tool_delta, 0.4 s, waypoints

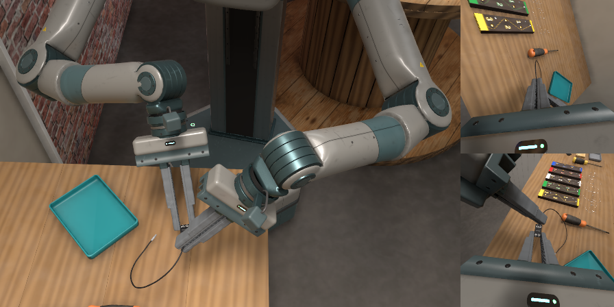R -84 751 407, 14 73 -67, -99 5 -15, 17. L -79 737 358, -66 74 -15, -75 -63 21, 2. Camera 1696, 0 80 60, 100 0 0

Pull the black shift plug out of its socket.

R500500500500500500483 L510501497500500500498
